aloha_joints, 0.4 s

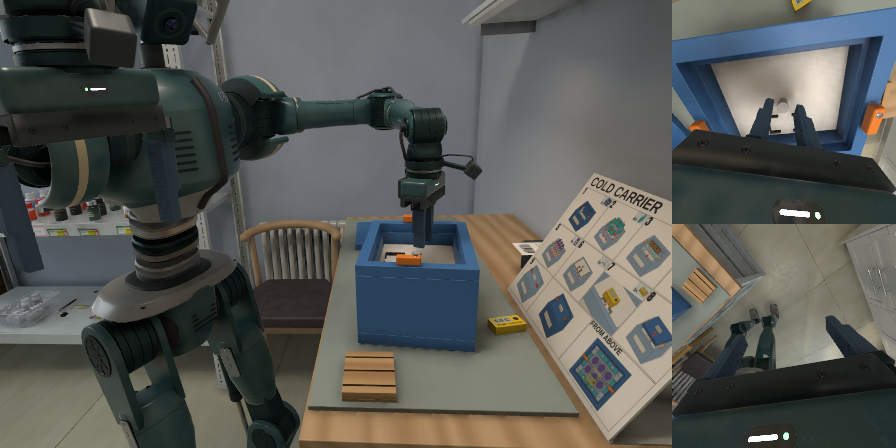R joints -26 113 46 116 -63 97 -138, 354 -325 350, 0 0 -100, 0 -100 0, 110. L joints 90 48 -93 106 -91 87 -125, 448 208 173, 0 1 -100, -4 -100 -1, 29. Torso joints 484. Base. Camera 676 -506 445, -48 82 -31, 87 49 -5
[1.572, 0.846, -1.631, 1.847, -1.587, 1.521, -2.177, 0.27, -0.447, 1.969, 0.808, 2.030, -1.102, 1.687, -2.417, 1.00, 0.484, 0.000, 0.000, 0.000]

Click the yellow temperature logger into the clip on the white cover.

[1.587, 0.793, -1.598, 1.714, -1.555, 1.560, -1.656, 0.47, -0.446, 1.969, 0.808, 2.030, -1.102, 1.687, -2.417, 1.00, 0.484, 0.000, 0.000, 0.000]
